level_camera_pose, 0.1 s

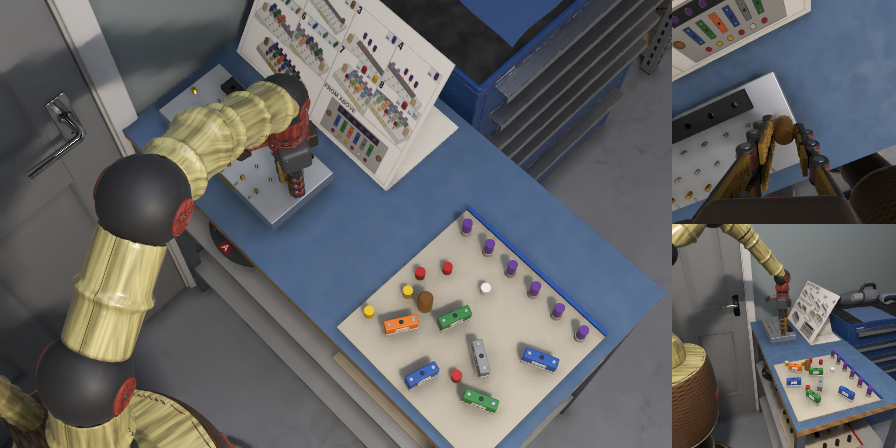R -116 1576 766, 0 100 0, 36 0 -93, 25. Camera 1658, -3 92 40, 100 3 0
R471894442500600500536500407025

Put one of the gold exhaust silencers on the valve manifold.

R471894442500600500489500401000
